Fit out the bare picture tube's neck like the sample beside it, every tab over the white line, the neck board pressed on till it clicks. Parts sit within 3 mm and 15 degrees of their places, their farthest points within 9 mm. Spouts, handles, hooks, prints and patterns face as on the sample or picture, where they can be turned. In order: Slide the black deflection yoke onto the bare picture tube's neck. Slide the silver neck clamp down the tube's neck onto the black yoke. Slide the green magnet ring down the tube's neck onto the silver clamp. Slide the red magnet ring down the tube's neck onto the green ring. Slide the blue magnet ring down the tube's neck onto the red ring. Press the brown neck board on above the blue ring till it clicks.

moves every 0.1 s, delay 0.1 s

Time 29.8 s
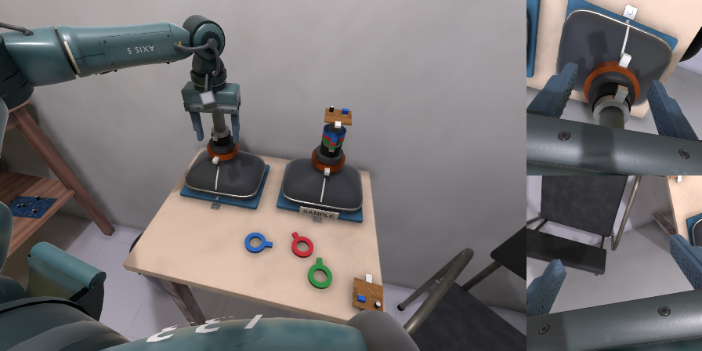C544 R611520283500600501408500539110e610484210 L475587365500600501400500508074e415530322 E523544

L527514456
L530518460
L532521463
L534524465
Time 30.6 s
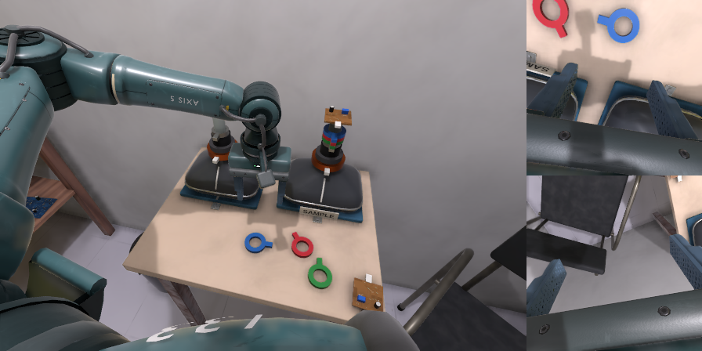C544 R611520283500600501408500539110e610484210 L502604334499600500400499510074e427533327 E523544

Re500501500 L536527471500501499500e539513508
L535527471e539515506
L535526471e542517504
L535525471e542516501
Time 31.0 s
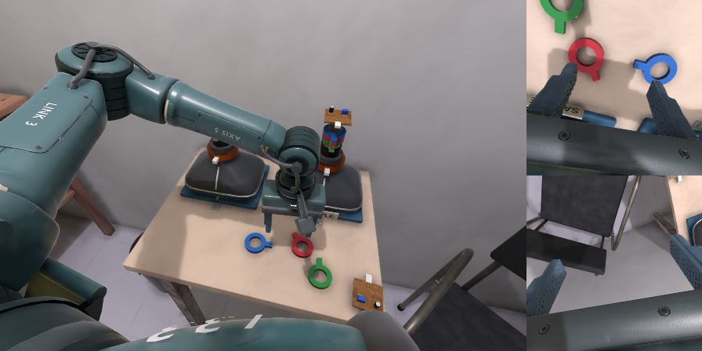C544 R611521283500600501408500539110e610484209 L517616321500600500401499511074e444538331 E523544

L533524471e541517498
L529521473499501500500e537514496
L521515479e526510496
L513510485
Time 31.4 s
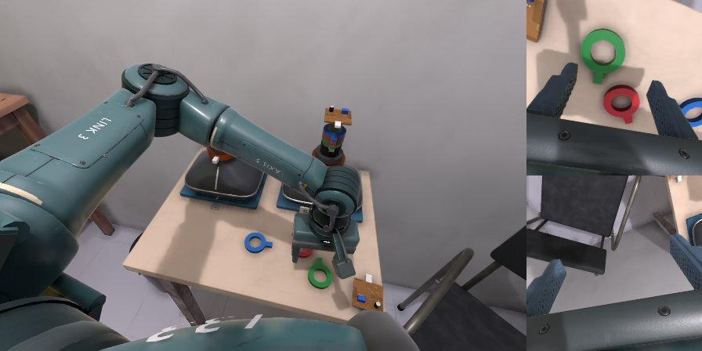C544 R611520283500600501408500538110e610484210 L531626310499600500401499511074e462545331 E523544

L506505492
hold
hold
L500508500
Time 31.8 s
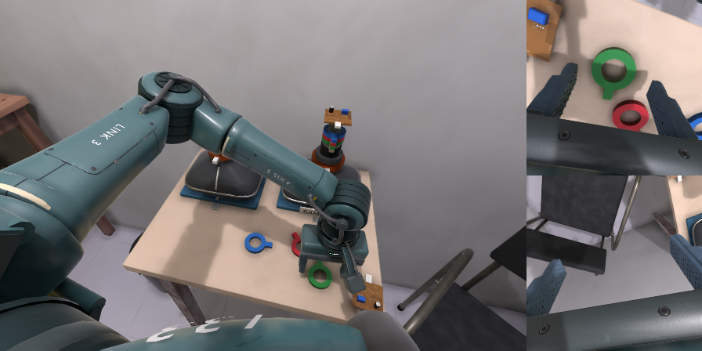C544 R611521283500600501408500539110e610484210 L533628307499600500401500511074e467547330 E523544

L500516500
L500519500
L500515501501500499500
L500509500
